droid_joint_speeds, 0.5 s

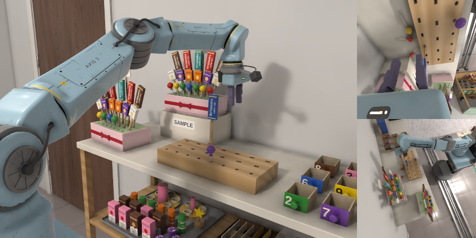R joints -19 63 -63 49 -96 -104 102, 741 -15 212, 5 -3 -100, -100 5 -5, 33. Torso joints 506. Base. Camera -94 -470 391, 76 61 -25, 63 -78 1

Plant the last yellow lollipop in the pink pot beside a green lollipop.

[0.35, 0.39, 0.31, -0.46, 0.20, -0.04, 0.19, 0.54, 0.000, 0.000, 0.000, 0.000]
